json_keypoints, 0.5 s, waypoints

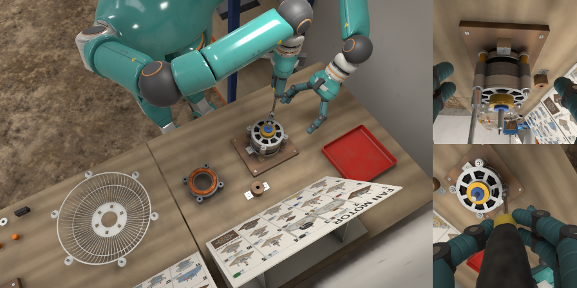R 481 54 247, 0 1 -100, -63 78 1, 15, tips 0 -17 145, 12 15 145, -12 16 146. L 533 111 126, -12 -56 -82, 97 -23 1, 105, tips 0 61 146, 12 -60 147, -12 -61 147. Base. Camera 777 -405 930, -37 29 -88, 66 75 -3
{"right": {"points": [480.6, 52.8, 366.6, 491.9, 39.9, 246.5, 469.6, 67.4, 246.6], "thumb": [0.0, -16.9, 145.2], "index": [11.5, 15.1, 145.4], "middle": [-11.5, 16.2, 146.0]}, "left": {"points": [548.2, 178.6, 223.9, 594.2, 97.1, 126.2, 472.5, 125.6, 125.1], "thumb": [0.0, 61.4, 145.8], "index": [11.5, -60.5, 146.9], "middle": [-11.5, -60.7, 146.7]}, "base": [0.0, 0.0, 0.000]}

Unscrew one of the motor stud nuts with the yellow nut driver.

{"right": {"points": [479.9, 55.4, 366.5, 490.2, 56.7, 246.5, 469.9, 54.6, 246.5], "thumb": [0.0, 5.4, 135.0], "index": [11.5, -5.5, 135.6], "middle": [-11.5, -3.5, 137.2]}, "left": {"points": [548.4, 178.5, 223.7, 594.5, 97.0, 125.9, 472.4, 125.6, 124.9], "thumb": [0.0, 62.2, 145.9], "index": [11.5, -60.6, 146.7], "middle": [-11.5, -60.9, 147.0]}, "base": [-0.2, 0.0, 0.000]}
